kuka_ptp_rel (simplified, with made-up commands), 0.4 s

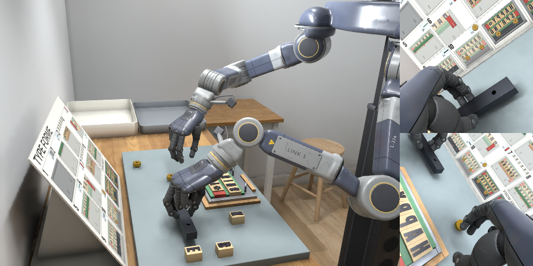R joints 45 64 -89 97 50 -56 23, 531 -96 82, 4 2 -100, 85 53 5, 36, tips 15 22 124, 24 72 125, 6 73 126, -10 40 66, -22 39 60. L joints 32 36 -56 89 9 -69 30, 595 155 57, 14 0 -99, -99 -1 -14, 19, tips 15 -30 124, 23 -63 126, 6 -63 125, -9 -40 62, -20 -39 55. Torso joints 587. Base. Camera 756 858 518, -25 -90 -35, -97 26 3

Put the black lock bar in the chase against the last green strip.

R: PTP_REL {A1 -7.63, A2 4.14, A3 9.75, A4 -32.76, A5 36.35, A6 -0.04, A7 -54.84}
R: GRIP(35.7)
L: PTP_REL {A1 -1.93, A2 -3.59, A3 -1.56, A4 10.33, A5 -4.98, A6 -8.82, A7 4.02}
L: GRIP(3.5)
L: SET_ring({ring_x -0.5, ring_y -0.8, ring_z -4.1})
L: SET_little({little_x -1.0, little_y -1.5, little_z -2.6})
